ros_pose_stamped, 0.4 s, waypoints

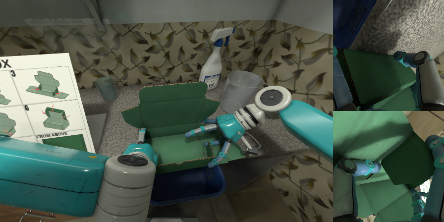R 372 -116 26, -9 70 -70, -8 70 71, 83, tips 0 -24 118, 72 0 121, 0 73 124, -63 0 122. L 335 71 27, 62 9 -78, -4 100 9, 19, tips 0 20 123, 96 0 108, 0 -12 125, -65 0 122. Base. Head 0 45. Camera 156 0 384, 71 0 -71, 0 -100 0
right_pose: {position: {x: 0.3717, y: -0.1161, z: 0.0263}, orientation: {x: 0.055, y: -0.922, z: -0.383, w: 0.027}}
right_gripper: {position: 0.0830}
right_thumb: {thumb_x: 0.0000, thumb_y: -0.0237, thumb_z: 0.1183}
right_index: {index_x: 0.0720, index_y: 0.0000, index_z: 0.1208}
right_middle: {middle_x: 0.0000, middle_y: 0.0728, middle_z: 0.1236}
right_ring: {ring_x: -0.0632, ring_y: 0.0000, ring_z: 0.1224}
left_pose: {position: {x: 0.3349, y: 0.0715, z: 0.0271}, orientation: {x: -0.004, y: 0.943, z: 0.047, w: 0.328}}
left_gripper: {position: 0.0187}
left_thumb: {thumb_x: 0.0000, thumb_y: 0.0196, thumb_z: 0.1231}
left_index: {index_x: 0.0964, index_y: 0.0000, index_z: 0.1082}
left_middle: {middle_x: 0.0000, middle_y: -0.0125, middle_z: 0.1248}
left_ring: {ring_x: -0.0650, ring_y: 0.0000, ring_z: 0.1219}
base: {forward: 0.0000, left: 0.0000, turn_left: 0.000}
head: {pan: 0.001, tilt: 0.784}

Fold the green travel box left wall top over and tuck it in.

right_pose: {position: {x: 0.3708, y: -0.1192, z: 0.0220}, orientation: {x: 0.054, y: -0.922, z: -0.383, w: 0.031}}
right_gripper: {position: 0.0908}
right_thumb: {thumb_x: 0.0000, thumb_y: -0.0309, thumb_z: 0.1207}
right_index: {index_x: 0.0613, index_y: 0.0000, index_z: 0.1237}
right_middle: {middle_x: 0.0000, middle_y: 0.0731, middle_z: 0.1234}
right_ring: {ring_x: -0.0502, ring_y: 0.0000, ring_z: 0.1240}
left_pose: {position: {x: 0.3336, y: 0.0762, z: 0.0212}, orientation: {x: -0.012, y: 0.951, z: 0.046, w: 0.305}}
left_gripper: {position: 0.0031}
left_thumb: {thumb_x: 0.0000, thumb_y: 0.0195, thumb_z: 0.1231}
left_index: {index_x: 0.0965, index_y: 0.0000, index_z: 0.1081}
left_middle: {middle_x: 0.0000, middle_y: -0.0055, middle_z: 0.1217}
left_ring: {ring_x: -0.0459, ring_y: 0.0000, ring_z: 0.1250}
base: {forward: -0.0001, left: 0.0000, turn_left: 0.000}
